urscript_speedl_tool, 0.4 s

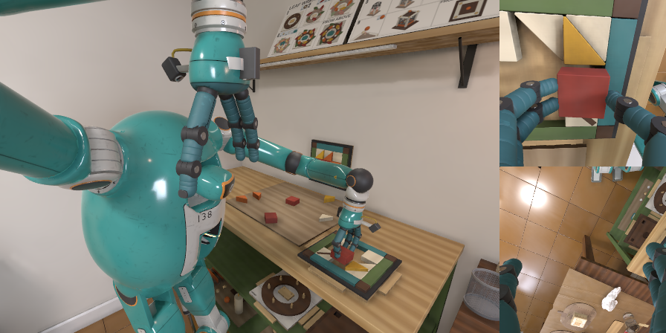R -33 83 292, 0 100 0, 39 0 92, 126, tips 0 -75 146, 12 74 147, -12 74 147. L 295 467 642, -9 100 -1, -78 -8 -62, 47, tips 0 32 145, 12 -32 146, -12 -32 147. Base. Camera 534, 0 28 96, 100 0 0

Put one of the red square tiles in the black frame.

speedl(in_tool([0.000, 0.000, 0.000, 0.00, 0.00, 0.00]), a=5) # right
rq_move(0) # right
set_thumb([0.000, 0.000, 0.000]) # right
set_index([0.000, 0.000, 0.000]) # right
set_middle([0.000, 0.000, 0.000]) # right
speedl(in_tool([0.002, -0.003, 0.053, 0.00, -0.01, 0.00]), a=5) # left
rq_move(190) # left
set_thumb([0.000, 0.000, 0.000]) # left
set_index([0.000, 0.000, 0.000]) # left
set_middle([0.000, 0.000, 0.000]) # left
set_base([0.000, 0.000, 0.000])
